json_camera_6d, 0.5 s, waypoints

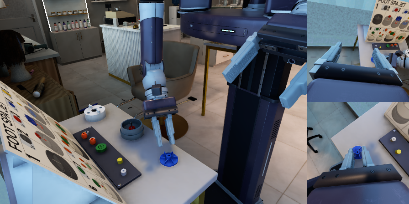R 35 112 579, 18 97 -19, -97 14 -18, 26. L 164 -29 324, -65 76 0, -49 -42 76, 94. Base. Camera 1281, -5 -89 -46
{"right": {"position": [0.035, 0.112, 0.579], "rotation": [0.148, -0.219, -0.964, -0.973, 0.142, -0.181], "gripper": 0.026}, "left": {"position": [0.164, -0.029, 0.324], "rotation": [-0.579, -0.495, -0.648, -0.492, -0.421, 0.762], "gripper": 0.094}, "base": [0.000, 0.000, 0.000]}

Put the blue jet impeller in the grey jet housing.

{"right": {"position": [0.044, 0.128, 0.577], "rotation": [0.166, -0.230, -0.959, -0.967, 0.153, -0.204], "gripper": 0.026}, "left": {"position": [0.164, -0.029, 0.324], "rotation": [-0.579, -0.496, -0.647, -0.491, -0.421, 0.762], "gripper": 0.094}, "base": [0.000, 0.000, 0.000]}
